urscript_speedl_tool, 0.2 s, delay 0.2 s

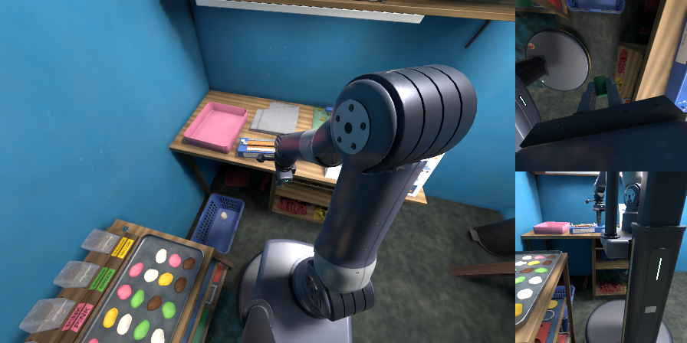R 90 616 351, -1 100 1, -8 -1 100, 21. Base. Head 14 56. Camera 1538, 0 84 55, 100 0 0

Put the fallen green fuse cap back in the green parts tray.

speedl(in_tool([0.002, -0.001, -0.091, 0.00, 0.00, 0.00]), a=5)
rq_move(254)
set_base([0.000, 0.000, 0.00])
set_head([0.00, 0.00])
